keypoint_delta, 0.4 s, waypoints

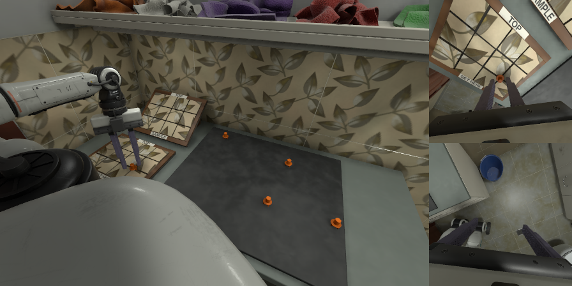R 477 256 -170, 0 100 0, 56 0 -83, 128. L -267 431 450, 8 97 -22, 93 0 37, 32. Base. Head 56 38. Camera 475, 0 62 79, 100 0 0

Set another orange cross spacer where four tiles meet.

R500500500 L525473482497499493495499500 B500500500
